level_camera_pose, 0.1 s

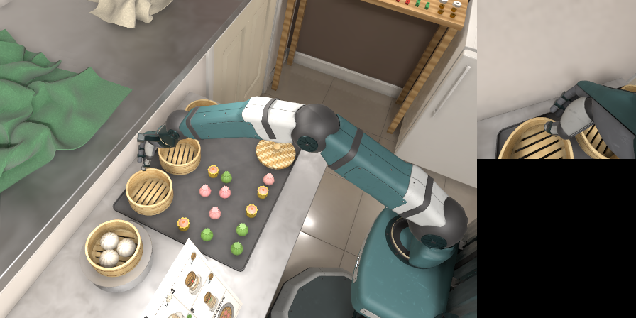R -224 915 635, -35 85 -40, -35 27 90, 21, tips 15 29 124, 21 64 125, 4 65 126. Base. Camera 1016, 5 81 59, 100 -7 0
R444729409465585460465527590021t500500500i500500500m500500500 B500500500

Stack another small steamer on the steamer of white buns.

R444731409465585461465527590020
